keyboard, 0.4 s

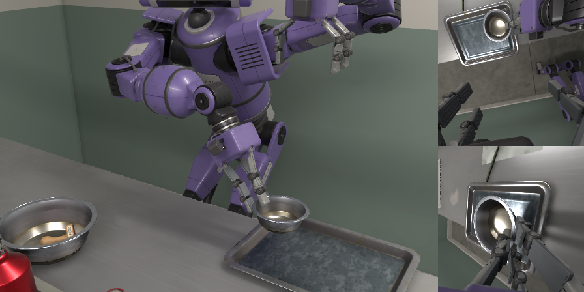R 84 507 935, 41 82 -40, -64 57 52, 4. L 194 237 1039, 0 100 0, -83 0 56, 128. Camera 1366, -1 38 93, 100 1 0

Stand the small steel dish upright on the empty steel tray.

R> d25 f56 s2 q1 l3 x3
